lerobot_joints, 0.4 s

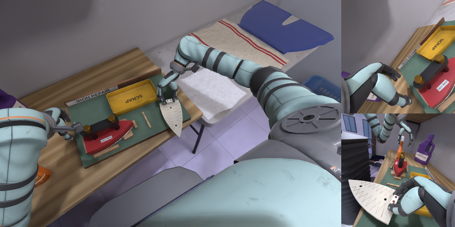R joints 39 49 -39 77 138 -102 -13, 413 -227 89, -52 12 -84, 26 97 -3, 20, tips 13 21 104, 18 54 105, 3 54 105. L joints 27 18 -27 131 63 -144 97, 405 114 182, 0 0 -100, -100 2 0, 51, tips 13 -8 105, 18 -71 106, 4 -71 105. Torso joints 307. Base. Camera 87 -36 620, 43 -27 -86, -49 -87 3
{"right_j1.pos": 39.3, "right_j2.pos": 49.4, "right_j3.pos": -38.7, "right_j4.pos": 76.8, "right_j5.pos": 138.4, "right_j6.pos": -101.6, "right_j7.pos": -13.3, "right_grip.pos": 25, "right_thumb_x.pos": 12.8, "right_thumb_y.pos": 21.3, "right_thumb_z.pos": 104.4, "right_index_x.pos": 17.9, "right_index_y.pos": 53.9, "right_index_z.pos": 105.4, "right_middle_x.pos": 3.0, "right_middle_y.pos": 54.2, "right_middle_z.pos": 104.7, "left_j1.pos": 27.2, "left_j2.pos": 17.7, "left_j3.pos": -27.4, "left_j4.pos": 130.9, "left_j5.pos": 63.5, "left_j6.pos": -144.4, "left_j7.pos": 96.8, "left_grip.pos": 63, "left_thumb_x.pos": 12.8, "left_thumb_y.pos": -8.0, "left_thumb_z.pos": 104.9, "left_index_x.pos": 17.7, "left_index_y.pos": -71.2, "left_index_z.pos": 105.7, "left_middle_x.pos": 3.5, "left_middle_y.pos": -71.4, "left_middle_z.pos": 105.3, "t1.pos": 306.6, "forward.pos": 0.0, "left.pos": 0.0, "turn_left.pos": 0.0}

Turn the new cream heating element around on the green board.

{"right_j1.pos": 47.6, "right_j2.pos": 43.3, "right_j3.pos": -45.5, "right_j4.pos": 70.1, "right_j5.pos": 143.6, "right_j6.pos": -114.7, "right_j7.pos": -16.3, "right_grip.pos": 7, "right_thumb_x.pos": 14.9, "right_thumb_y.pos": 42.8, "right_thumb_z.pos": 97.4, "right_index_x.pos": 16.9, "right_index_y.pos": 39.8, "right_index_z.pos": 100.3, "right_middle_x.pos": 3.3, "right_middle_y.pos": 47.9, "right_middle_z.pos": 102.7, "left_j1.pos": 27.1, "left_j2.pos": 17.7, "left_j3.pos": -27.4, "left_j4.pos": 130.9, "left_j5.pos": 63.5, "left_j6.pos": -144.4, "left_j7.pos": 96.8, "left_grip.pos": 63, "left_thumb_x.pos": 12.9, "left_thumb_y.pos": -7.4, "left_thumb_z.pos": 104.8, "left_index_x.pos": 17.7, "left_index_y.pos": -71.7, "left_index_z.pos": 105.6, "left_middle_x.pos": 3.5, "left_middle_y.pos": -71.2, "left_middle_z.pos": 105.3, "t1.pos": 306.6, "forward.pos": 0.0, "left.pos": 0.0, "turn_left.pos": 0.0}
